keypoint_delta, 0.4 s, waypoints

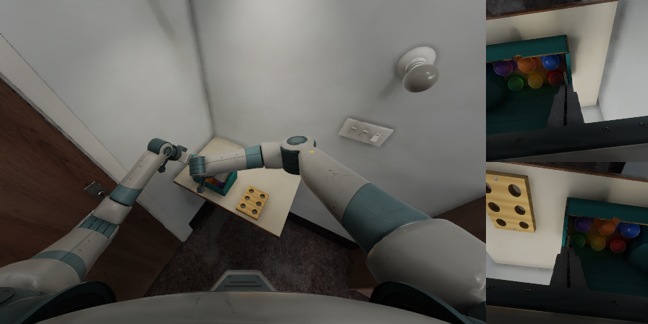R -92 680 477, 25 85 46, -87 -1 49, 2. L -261 680 569, 25 85 46, -89 2 46, 2. Base. Head 0 50. Camera 826, 0 77 64, 100 0 0

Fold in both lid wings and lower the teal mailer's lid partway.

R479556462521455550529455545 L480556462531456544522456548 B500500500
